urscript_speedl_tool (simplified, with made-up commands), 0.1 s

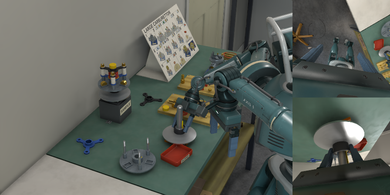R 124 1138 1619, -40 76 -51, 79 0 -61, 49. L 209 806 1074, 0 100 0, -31 0 95, 110. Base. Camera 1198, -1 52 85, 100 2 0

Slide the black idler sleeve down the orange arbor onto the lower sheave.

right: speedl(in_tool([0.000, 0.000, 0.000, 0.00, 0.00, 0.00]), a=5)
right: rq_move(111)
left: speedl(in_tool([0.000, 0.000, 0.000, 0.00, 0.00, 0.00]), a=5)
left: rq_move(0)
set_base([0.000, 0.000, 0.00])
